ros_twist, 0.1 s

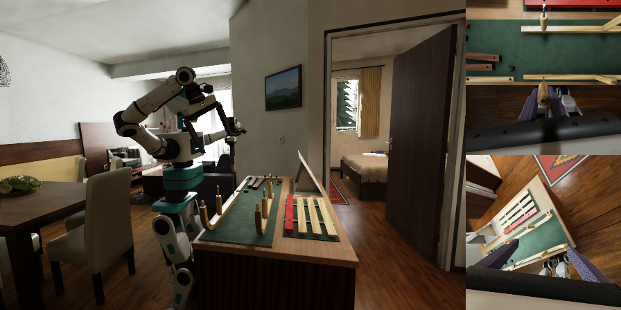R 408 -435 445, 26 32 -91, -60 -69 -42, 128. L 344 89 269, 0 0 -100, 11 -99 0, 25. Base. Camera 666 -1231 504, -23 96 -14, 97 23 -5

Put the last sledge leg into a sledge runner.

right_twist: {linear: {x: 0.000, y: 0.000, z: 0.000}, angular: {x: 0.00, y: 0.00, z: 0.00}}
right_gripper: {position: 0.128}
left_twist: {linear: {x: -0.013, y: -0.004, z: -0.036}, angular: {x: 0.00, y: 0.00, z: 0.00}}
left_gripper: {position: 0.000}
cmd_vel: {linear: {x: 0.000, y: 0.000}, angular: {z: 0.00}}
